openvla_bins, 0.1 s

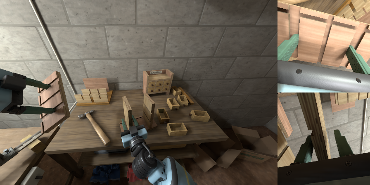R -56 144 492, -37 -52 77, -93 25 -28, 44. L -336 21 341, 31 27 91, -49 -77 40, 100. Base. Head -4 35. Camera 1332, 0 -82 -57

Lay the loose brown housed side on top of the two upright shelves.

131 133 120 128 128 128 102 136 124 130 140 130 136 209 128 128 128 128 128
